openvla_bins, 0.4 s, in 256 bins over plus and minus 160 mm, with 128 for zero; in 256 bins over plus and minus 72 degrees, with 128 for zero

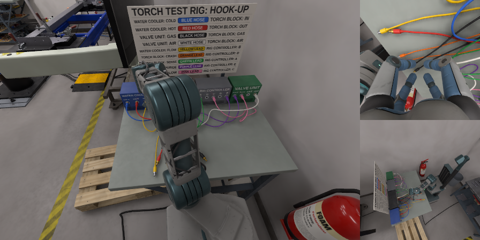R -26 36 693, 24 77 59, 83 -48 28, 34, tips 0 -26 157, 26 0 157, 0 26 157, -26 0 157. Base. Head -6 49. Camera 687, 0 -66 -75

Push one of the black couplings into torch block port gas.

173 169 115 117 179 147 53 128 128 128 128 128 128 128 128 128 128 128 128 128 128 128 128 128
